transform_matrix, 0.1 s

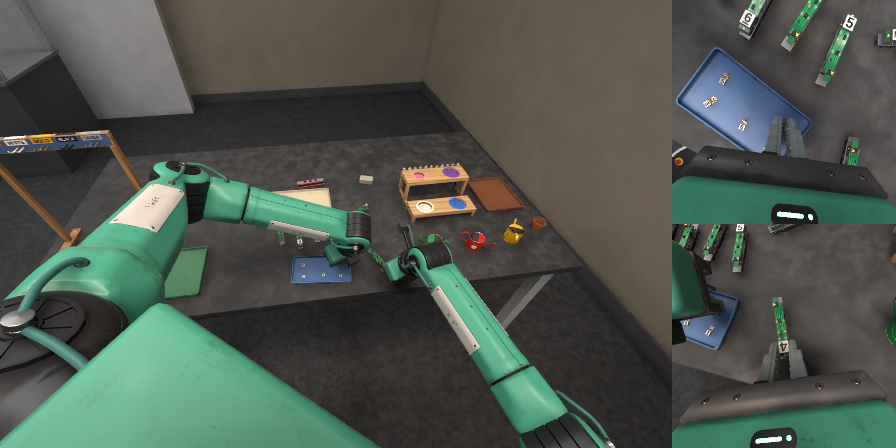R 639 174 27, 29 50 -82, 87 -50 0, 14. L 591 304 20, 16 30 -94, 87 -49 -1, 8. Camera 126 43 725, 60 35 -72, 50 -86 0
right matrix: 0.405 0.867 0.291 0.639 0.708 -0.499 0.500 0.174 0.578 0.003 -0.816 0.027; gripper: 0.014
left matrix: 0.463 0.872 0.161 0.591 0.819 -0.490 0.299 0.304 0.339 -0.007 -0.941 0.020; gripper: 0.008

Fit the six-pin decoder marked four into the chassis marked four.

right matrix: 0.404 0.867 0.292 0.639 0.707 -0.499 0.501 0.174 0.580 0.004 -0.815 0.027; gripper: 0.000
left matrix: 0.463 0.872 0.160 0.591 0.819 -0.490 0.299 0.304 0.339 -0.007 -0.941 0.019; gripper: 0.000
